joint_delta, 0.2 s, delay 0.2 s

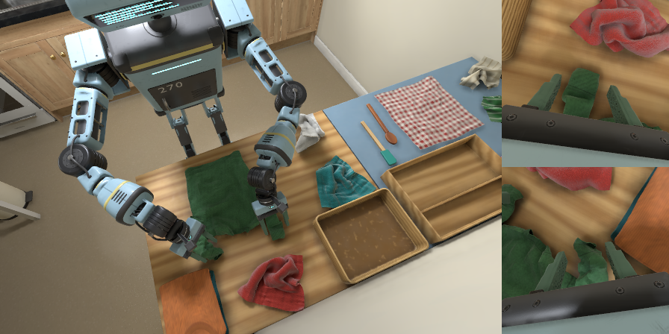R joints 100 25 -86 64 82 -49 -4, 699 -119 879, 41 38 -83, 68 -74 0, 60. L joints 95 19 -84 66 44 -61 58, 711 128 855, 58 1 -81, 1 -100 -1, 72. Torso joints 435. Base. Camera 888 6 1704, -45 13 -88, 37 93 -5

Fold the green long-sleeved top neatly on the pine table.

R484450517388593482302500 L487470500431501536475500 B500500500
